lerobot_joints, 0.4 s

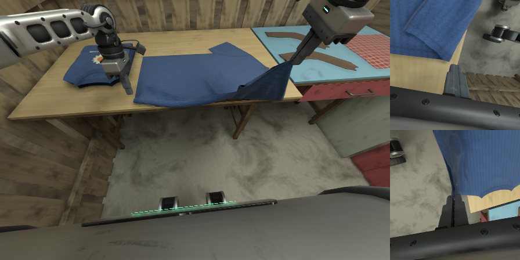R joints 127 65 -112 107 -79 90 -51, 432 -317 1018, 16 0 -99, 99 0 16, 2. L joints 93 30 -100 65 -78 91 -55, 526 203 872, -18 0 -98, -98 0 18, 0. Torso joints 350. Base. Head -6 57. Camera 109 -7 1209, 54 -5 -84, -10 -99 0
{"right_j1.pos": 126.7, "right_j2.pos": 65.4, "right_j3.pos": -111.6, "right_j4.pos": 107.1, "right_j5.pos": -78.5, "right_j6.pos": 90.2, "right_j7.pos": -50.5, "right_grip.pos": 2, "left_j1.pos": 92.6, "left_j2.pos": 29.5, "left_j3.pos": -100.3, "left_j4.pos": 65.4, "left_j5.pos": -78.4, "left_j6.pos": 91.2, "left_j7.pos": -54.9, "left_grip.pos": 0, "t1.pos": 349.7, "forward.pos": 0.0, "left.pos": 0.0, "turn_left.pos": 0.0, "pan.pos": -5.7, "tilt.pos": 57.3}

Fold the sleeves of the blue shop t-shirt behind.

{"right_j1.pos": 123.5, "right_j2.pos": 56.9, "right_j3.pos": -110.7, "right_j4.pos": 93.8, "right_j5.pos": -74.7, "right_j6.pos": 92.6, "right_j7.pos": -55.6, "right_grip.pos": 0, "left_j1.pos": 92.5, "left_j2.pos": 29.6, "left_j3.pos": -100.3, "left_j4.pos": 65.5, "left_j5.pos": -78.4, "left_j6.pos": 91.2, "left_j7.pos": -54.9, "left_grip.pos": 0, "t1.pos": 349.7, "forward.pos": 0.1, "left.pos": 0.0, "turn_left.pos": 0.0, "pan.pos": -5.7, "tilt.pos": 57.2}
